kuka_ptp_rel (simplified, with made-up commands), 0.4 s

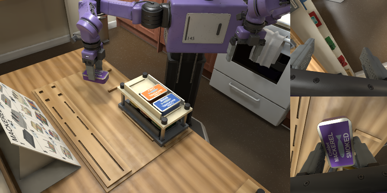R joints 86 113 104 124 -42 -120 -19, 314 -490 157, 0 0 -100, -95 33 0, 58. L joints 142 40 69 123 100 100 -138, 345 96 258, 0 0 -100, 0 100 0, 94. Torso joints 750. Base. Camera 1132 -341 757, -74 6 -67, 4 100 4

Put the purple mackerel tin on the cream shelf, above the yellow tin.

R: PTP_REL {A1 1.03, A2 -17.20, A3 7.47, A4 3.02, A5 12.14, A6 -11.45, A7 0.69}
R: GRIP(52.6)
